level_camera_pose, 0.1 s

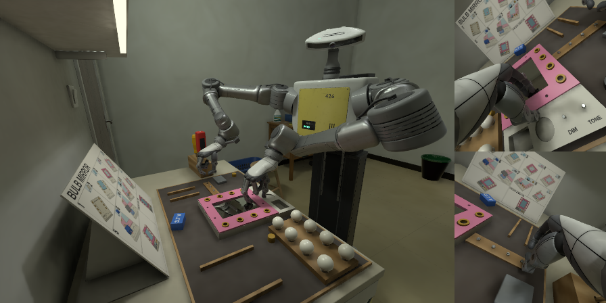R -109 364 849, -11 97 -22, -89 -19 -42, 2, tips 18 38 122, 19 64 124, 7 47 80, -11 44 71. L 90 380 666, 3 100 -1, 91 -2 42, 42, tips 14 -21 134, 26 -80 135, 7 -80 136, -11 -44 64. Base. Camera 426, -1 29 96, 100 5 0
R473591462489597478411481458002t500500500i500500500m500500500r500500500 L522595417503600499591498542042t500500500i500500500m500500500r500500500 B500500500

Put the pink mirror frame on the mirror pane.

R473591462489597478411481458001t500499500 L522593416503600499591498542043m500499499r500501506
